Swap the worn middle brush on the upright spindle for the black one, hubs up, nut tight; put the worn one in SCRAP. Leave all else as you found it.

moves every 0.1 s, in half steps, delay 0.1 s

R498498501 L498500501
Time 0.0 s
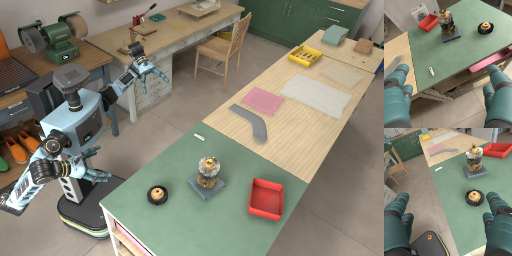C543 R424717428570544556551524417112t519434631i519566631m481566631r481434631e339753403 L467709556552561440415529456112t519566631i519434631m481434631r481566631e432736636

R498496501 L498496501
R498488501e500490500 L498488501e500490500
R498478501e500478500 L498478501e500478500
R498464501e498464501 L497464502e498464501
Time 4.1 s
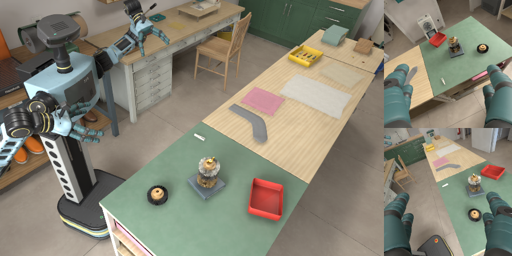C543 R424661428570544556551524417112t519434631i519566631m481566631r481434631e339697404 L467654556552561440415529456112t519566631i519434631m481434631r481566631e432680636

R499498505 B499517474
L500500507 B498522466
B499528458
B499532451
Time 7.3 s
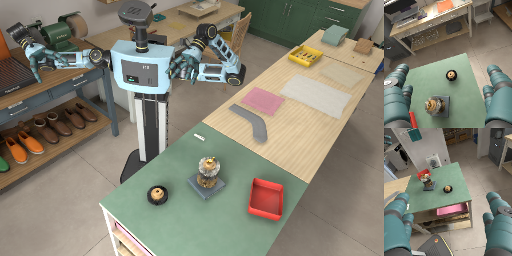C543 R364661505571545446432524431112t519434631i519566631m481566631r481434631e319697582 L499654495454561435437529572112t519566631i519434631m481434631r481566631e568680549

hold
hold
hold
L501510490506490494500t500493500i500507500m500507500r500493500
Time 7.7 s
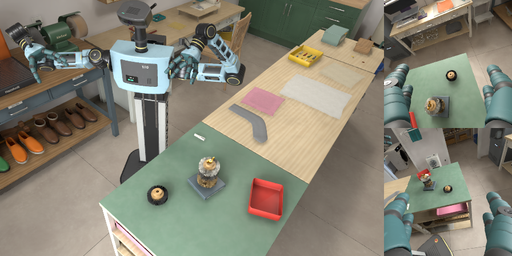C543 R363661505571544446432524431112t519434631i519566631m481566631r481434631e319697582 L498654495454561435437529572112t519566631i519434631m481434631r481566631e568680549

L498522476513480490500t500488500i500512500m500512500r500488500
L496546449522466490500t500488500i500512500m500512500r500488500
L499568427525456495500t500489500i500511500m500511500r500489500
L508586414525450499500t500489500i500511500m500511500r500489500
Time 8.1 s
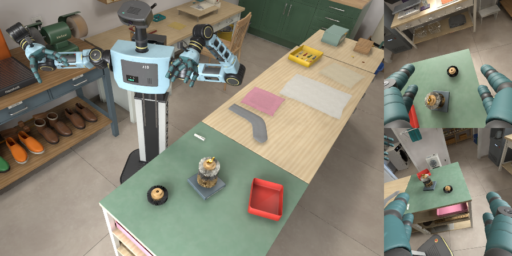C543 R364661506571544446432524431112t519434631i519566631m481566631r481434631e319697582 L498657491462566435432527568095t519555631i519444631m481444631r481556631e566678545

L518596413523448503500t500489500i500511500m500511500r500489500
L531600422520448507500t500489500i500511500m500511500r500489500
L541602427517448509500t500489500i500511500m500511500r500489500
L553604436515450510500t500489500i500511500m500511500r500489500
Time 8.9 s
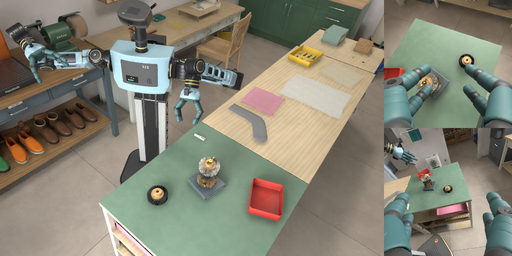C543 R363661505571544446432524431112t519434631i519566631m481566631r481434631e319697582 L510690466494580441403509523049t519532631i519467632m481467632r481533632e565684541

L585602471505450513500t500499499i500502499m500502499r500498499
L588602476504450511500t500494499i500510498m500510498r500490498
L587602479503452510500t500502501i500498501m500498501r500502501
L584602481502458508500t500502501
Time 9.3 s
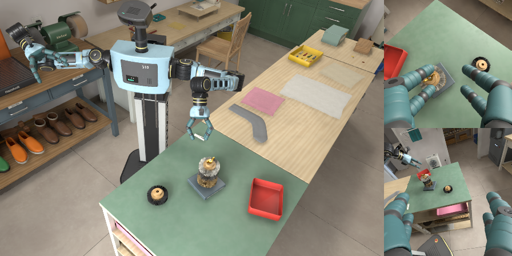C543 R363661505571544446432524431112t519434631i519566631m481566631r481434631e319697582 L524708460504583444400502494039t519528630i519472630m481472630r481528630e568689546

L575600482502468503500i500496501m500496501r500504501
L556586486502480499500
L537568488501488497500
L519540493
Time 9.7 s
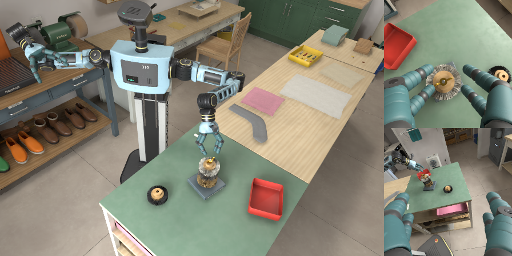C543 R363661505571544446432524431112t519434631i519566631m481566631r481434631e319697582 L536723457512584447403499475043t519529631i519471631m481471631r481529631e569692550

L508518498
hold
hold
hold
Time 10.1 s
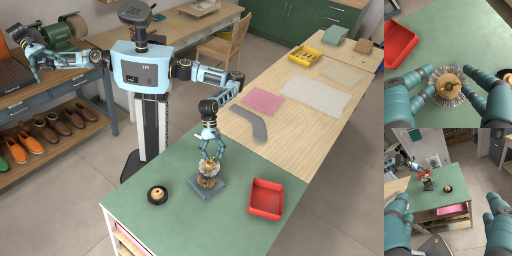C543 R363661505571544446432524431112t519434631i519566631m481566631r481434631e319697582 L539730455515584448404500471043t519530631i519470631m481470631r481530631e569692550

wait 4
L506506515
L511516523
L512532525
L509542511
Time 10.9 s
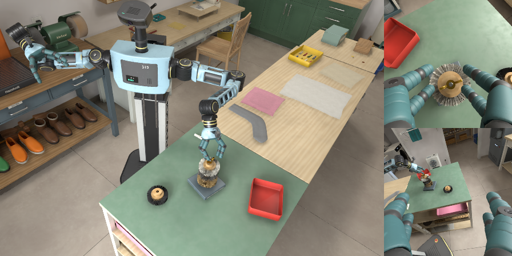C543 R363661505571544446432524431112t519434631i519566631m481566631r481434631e319697582 L540732457515584448404500472043t519530631i519470631m481470631r481530631e570692552

L503534482
L505518458
L526506450
L551500461
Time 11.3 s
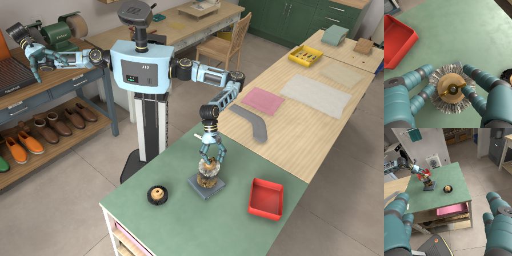C543 R363661506571544446432524431112t519434631i519566631m481566631r481434631e319697582 L541737454515584448404500472043t519530631i519470631m481470631r481530631e570693551

L567498491
L566498522
L544498551
L512498565r500496499
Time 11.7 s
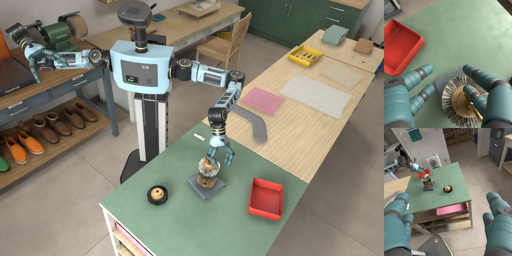C543 R363661505571544446432524431112t519434631i519566631m481566631r481434631e319697582 L551737452515584448404500472043t519530631i519470631m481470631r481533632e570693552

L475498564
L446500550r500494499
L432500522
L432500491
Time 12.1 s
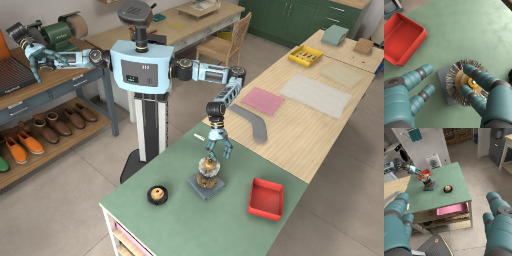C543 R364661506571545446432524431112t519434631i519566631m481566631r481434631e319697582 L547736462516584447404500471043t519530631i519470631m481470631r481527630e572692560

L452500458
L481500439r500504501
L520498440r500506502e486502457
L549498453r500507502e495498480
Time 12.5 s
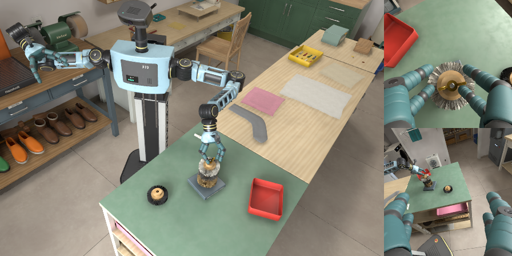C543 R363661505571544446432524431112t519434631i519566631m481566631r481434631e319697582 L540737455515584448404500472043t519530631i519470631m481470631r481526630e570693552

L568496481r500505501
L570498512r500503500
L552498541
L524498560r500497500
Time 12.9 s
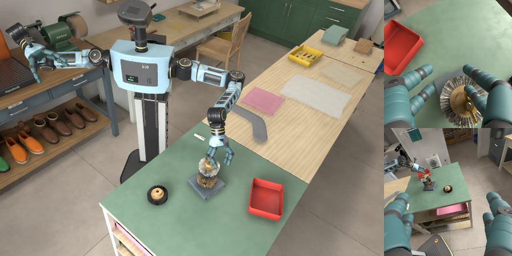C543 R363661505571544446432524431112t519434631i519566631m481566631r481434631e319697583 L550736452515584448404500472043t519530631i519470631m481470631r481535632e570693551

L487498565r500495499
L457500558r500493499
L436500533r500493499
L429500502r500496500
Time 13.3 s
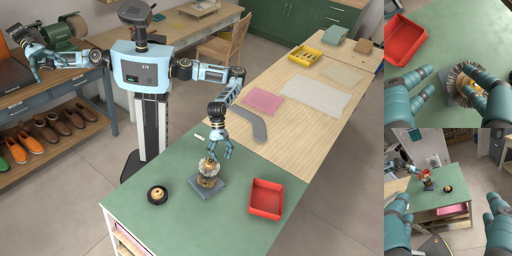C543 R364661505571545446432524431112t519434631i519566631m481566631r481434631e319697583 L548736461516584447404500471043t519530631i519470631m481470631r481529631e572691560

L443500466
L469500444r500502500
L508500438r500505501
L540498446r500507501
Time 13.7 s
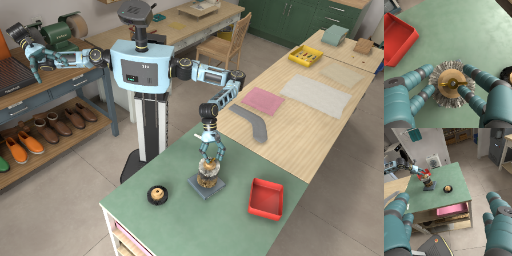C543 R363661505571544446432524431112t519434631i519566631m481566631r481434631e319697582 L540736456515584448404500472043t519530631i519470631m481470631r481524630e570693552

L563498473r500506501
L573498501r500504500
L559498533r500501500
L535498556r500498500
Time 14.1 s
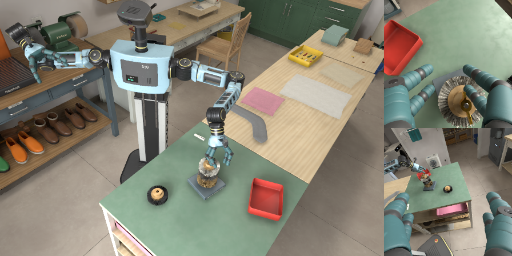C543 R363661505571544446432524431112t519434631i519566631m481566631r481434631e319697583 L550736451515584448404500472043t519530631i519470631m481470631r481534631e570693550

L497498567r500496500
L465498562r500494500e508498537
L440500540r500493499
L429500514r500495499
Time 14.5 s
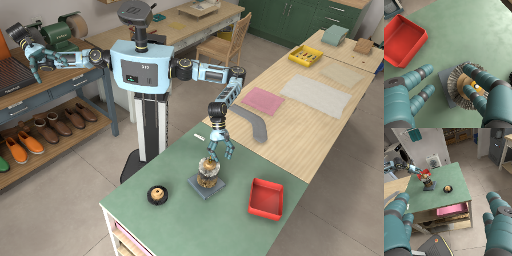C543 R364661505571545446432524431112t519434631i519566631m481566631r481434631e319697583 L549736461516584447404500471043t519530631i519470631m481470631r481530631e572691559

L437498476
Re498500501 L459500450e481504437
L496500438r500504501
L530498441r500507502
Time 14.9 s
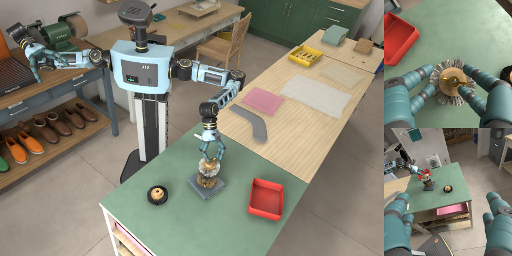C543 R363661505571544446432524431112t519434631i519566631m481566631r481434631e319697582 L540736457515584448404500472043t519530631i519470631m481470631r481524630e570693553

L560498465r500506502
L573498490r500504501
L565498524
L544498551
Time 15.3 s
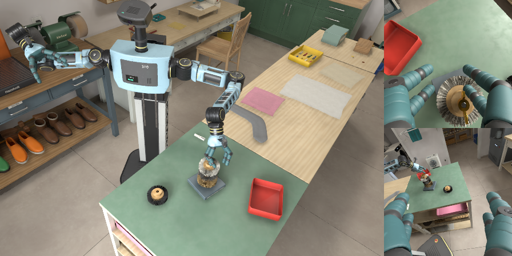C543 R363661505571544446432524431112t519434631i519566631m481566631r481434631e319697582 L549736451515584448404500472043t519530631i519470631m481470631r481534632e569693550

L508498565
L474500566r500495499e511498542
L447500547r500494499e503504512
L431502524r500494499
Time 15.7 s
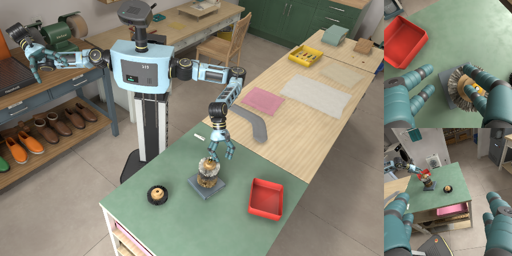C543 R363661505571545446432524431112t519434631i519566631m481566631r481434631e319697582 L550735460516583447404500471043t519530631i519470631m481470631r481532631e572691559

L434498486
L452500458
L488500444r500503501
L520496447r500506501
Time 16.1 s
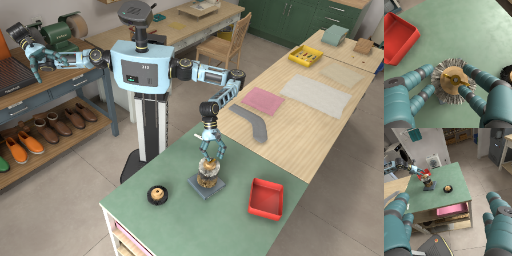C543 R364661506571545446432524431112t519434631i519566631m481566631r481434631e319697582 L541736459515584448404500471043t519530631i519470631m481470631r481524630e571693554

L532480463r500506501e495494480
L521466481e497492488
L492464507r500501500e498492497
L466474525e499496498
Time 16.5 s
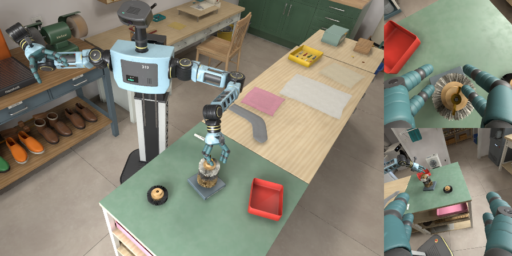C543 R364661505571544446432524431112t519434631i519566631m481566631r481434631e319697582 L544732452515584448404500472043t519530631i519470631m481470631r481530631e569693549

L463486524e500498500
L477494516e499500498
L492498507e499500498
Le499500498
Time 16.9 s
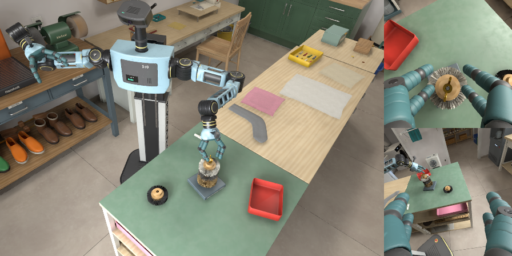C543 R363661505571544446432524431112t519434631i519566631m481566631r481434631e319697582 L539730455516584447404500472043t519530631i519470631m481470631r481530631e569692549

hold
hold
L499500503505504501500t500488500i500512500m500512500r500488500
L499500503514506504500
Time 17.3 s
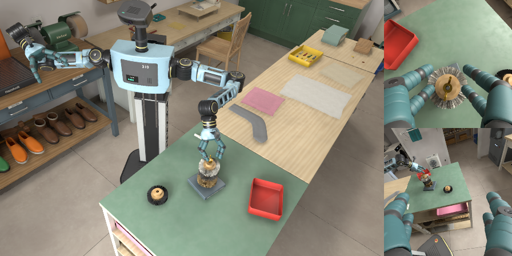C543 R364661505571544446432524431112t519434631i519566631m481566631r481434631e319697582 L539730455515584448404500472042t519529631i519471631m481471631r481530631e569692549

L500502504530514508500t500488500i500513500m500513500r500488500
L500506507547522509500t500496499i500506499m500506499r500495499
Re498500501 L499508510560528511500t500489496i500517494m500517494r500484494e469492435
L496508509563530509500t500496499i500505498m500505498r500495499
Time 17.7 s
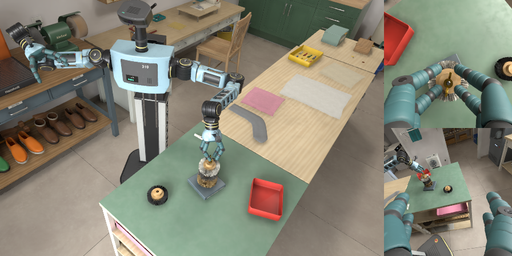C543 R363661505571544446432524431112t519434631i519566631m481566631r481434631e319697582 L539731456508593464402500480016t519516631i519484631m481484631r481517631e568692546

L496504509558526508500t500491497i500514494m500514494r500487495
L496504509550522506500t500501501i500500501m500500501r500501501
L497502506533514501500t500504502i500493503m500493503r500505503
L499500505516508500500i500491504
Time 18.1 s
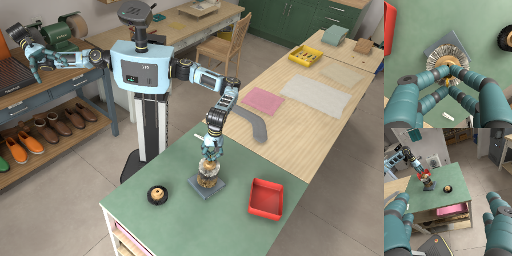C543 R363661505571544446432524431112t519434631i519566631m481566631r481434631e319697583 L538733458500600495400499495000t519510629i519493628m481493628r481509628e561691534

hold
hold
Lt500501500
L501500502r500501500
